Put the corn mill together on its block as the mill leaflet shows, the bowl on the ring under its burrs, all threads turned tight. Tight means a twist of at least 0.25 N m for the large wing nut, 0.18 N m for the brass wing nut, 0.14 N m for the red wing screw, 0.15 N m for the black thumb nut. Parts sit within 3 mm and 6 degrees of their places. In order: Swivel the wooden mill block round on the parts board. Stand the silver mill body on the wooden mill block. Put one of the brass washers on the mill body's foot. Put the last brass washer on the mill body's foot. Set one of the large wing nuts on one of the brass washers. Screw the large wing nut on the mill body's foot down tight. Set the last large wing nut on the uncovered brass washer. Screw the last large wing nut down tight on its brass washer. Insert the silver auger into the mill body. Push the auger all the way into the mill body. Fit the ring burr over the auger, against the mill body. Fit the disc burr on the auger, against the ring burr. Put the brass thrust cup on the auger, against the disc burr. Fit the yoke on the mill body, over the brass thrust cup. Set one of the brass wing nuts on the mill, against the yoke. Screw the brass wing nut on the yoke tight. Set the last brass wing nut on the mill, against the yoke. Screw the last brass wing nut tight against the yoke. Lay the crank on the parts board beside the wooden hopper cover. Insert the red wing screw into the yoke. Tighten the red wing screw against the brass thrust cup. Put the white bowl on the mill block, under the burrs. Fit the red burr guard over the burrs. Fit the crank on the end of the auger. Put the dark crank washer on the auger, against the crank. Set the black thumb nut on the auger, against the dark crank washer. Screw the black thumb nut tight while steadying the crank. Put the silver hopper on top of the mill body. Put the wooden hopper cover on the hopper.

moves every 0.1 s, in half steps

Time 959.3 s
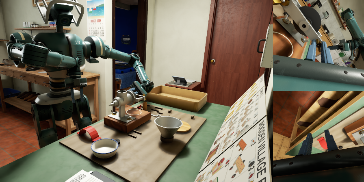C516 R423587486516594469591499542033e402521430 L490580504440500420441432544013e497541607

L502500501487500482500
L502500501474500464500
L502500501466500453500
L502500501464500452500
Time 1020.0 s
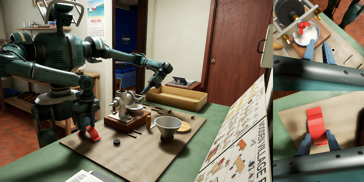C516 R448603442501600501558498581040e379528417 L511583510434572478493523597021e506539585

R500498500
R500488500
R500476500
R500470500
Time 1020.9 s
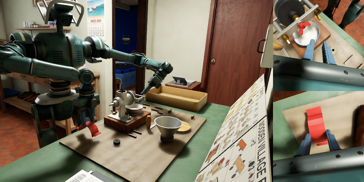C516 R448596442501600501558498582040e378525416 L511583510434572478493523597021e506539585

R476464517
R452428531
R440406541
R438408542
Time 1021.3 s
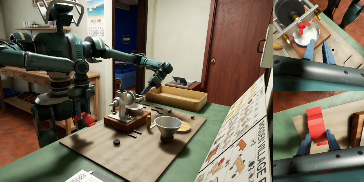C516 R440585447502600501558498582040e372519414 L511583510434572478493523597021e506539585

R440410541e461448493
R440410541 Le503492499
R439408543
R442416537
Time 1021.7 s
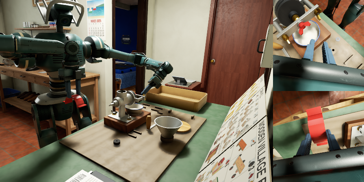C516 R428566455501600500558499582040e364509413 L511583510434572478493523597021e507538585

R462446525
hold
R499498502
hold
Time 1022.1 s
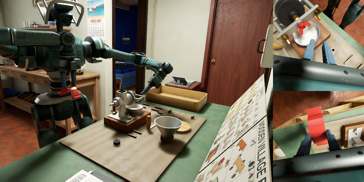C516 R423559458501600500558499582040e362505413 L511583510434572478493523597021e507538585

hold
B500504507
B500510519
B500518533
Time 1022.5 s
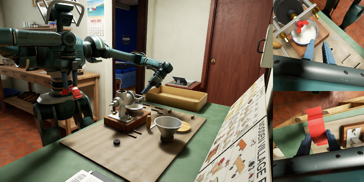C516 R424559459501600501557499582040e366505414 L511582512434572477492523597021e507538589

B499525546
B499530556
B499533561
B499534564
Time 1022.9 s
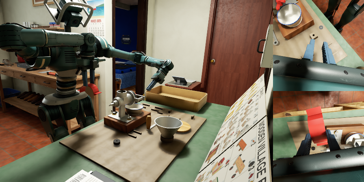C516 R445559476501600501543499590040e393505421 L523583542439572467476523594021e505538615

B498534563
B498532559
B499528552
B499522541
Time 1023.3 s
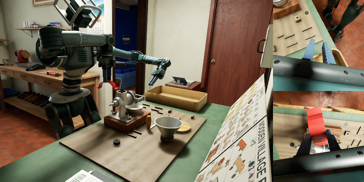C516 R461559496500600501528499596040e421505435 L528583573445572458462524590021e499538645

B500515528
B500507514
hold
hold
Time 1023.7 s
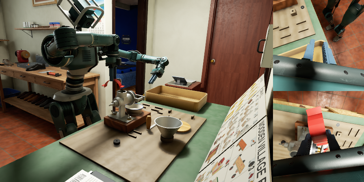C516 R468559505500600500521500598040e429505440 L529583587448572454456524587021e496538654

hold
hold
R532474485500514500500
R565450466500528500500
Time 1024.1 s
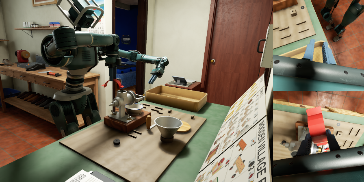C516 R470558504501600501525499597040e429505440 L529583586448572454456523587021e496538654

R588454453500536500500
R593478452498540499500
R590512452496540498500
R581538457496536498500e526512516
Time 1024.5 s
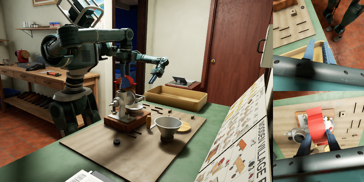C516 R488552494500600500550500587040e433504443 L529583586448572454456523587021e496538654

R554558470498524499500e519518510
R525562486
R506540497499502497500
R500516500
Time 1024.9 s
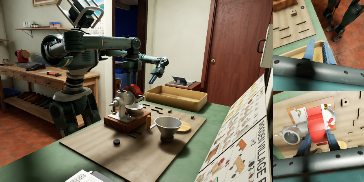C516 R496563490501600500559500581040e436508444 L529583586448572454456523587021e496538654

hold
hold
R500508500
R500514500
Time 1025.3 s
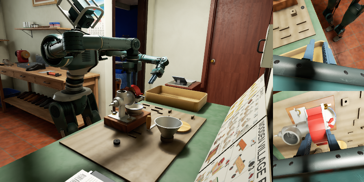C516 R496563490501600500559500580040e436508444 L529583586448572454456523587021e496538654

R498518499
R498514499
R500514500
R500512500
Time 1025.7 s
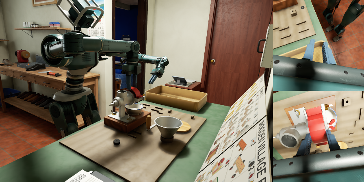C516 R496567490501600500559500581040e436510443 L529583586448572454456523587021e496538654

R500508500
hold
hold
R500502500500500500516
hold
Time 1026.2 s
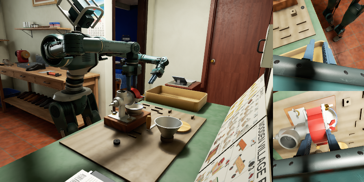C516 R496568490501600500559499581041e436510443 L529583586448572454456523587021e496538654

hold
hold
R500488500
R500470500
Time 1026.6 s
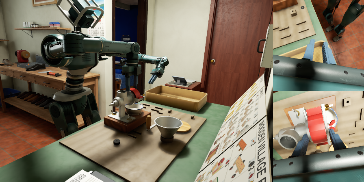C516 R496568490501600500559499581056e436510443 L529583586448572454456523587021e496538654

R502456501
R500452500
R499462502
R500480500
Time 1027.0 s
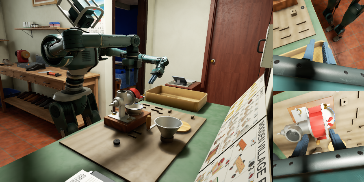C516 R495559490501600500559499581056e436506444 L529583586448572454456523587021e496538654

hold
hold
hold
R503466499500504500500
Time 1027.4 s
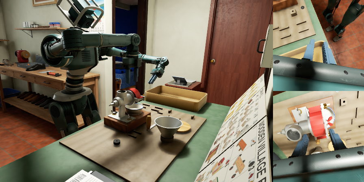C516 R496558490501600500559500580056e436506444 L529583586448572454456523587021e496538654

R508438497500510500494
R520438492500528500500
R532464485502546501494
R542488479500558500500
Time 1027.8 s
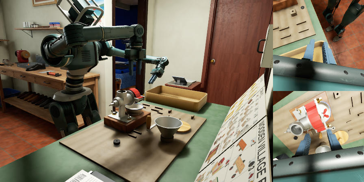C516 R501547488501600500577499564044e437501446 L529583586448572454456523587021e496538654

R545508478500562500494e519494519
R546526481501564498500
R547538479501564498495
R547554479500564500500
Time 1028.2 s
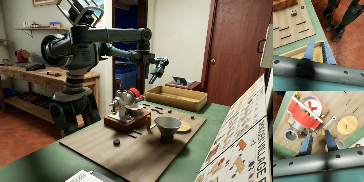C516 R510553484500600501597499523033e442502450 L529583586448572454456523587021e496538654

R546566477500564500497
R545580478501562498500
R545590478501562498500
R545602478498562499500
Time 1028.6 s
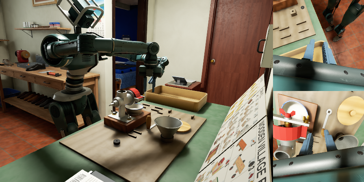C516 R520570479500600502597500477030e448510454 L529583586448572454456523587021e496538654

R543608482498558499500
R538612484501552498500
R532614485501546498500
R522602489499532497500
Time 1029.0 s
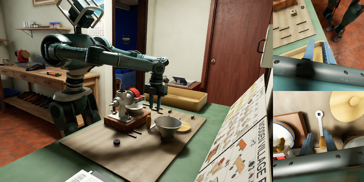C516 R527590476500600502585501447030e454523461 L529583586448572454456523587021e496538654

R513586493498518499500
R506550497
hold
hold
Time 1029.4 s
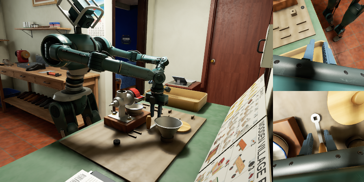C516 R529602475500600502580501440030e456530465 L529583586448572454456523587021e496538654

R499500502
R500504500
R500520500
R500536500500502500500
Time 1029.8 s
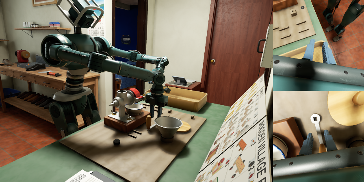C516 R529605475501600502580500440030e456530465 L529583586448572454456523587021e496538654

R500540500
R500534500
R500528500
R498526499
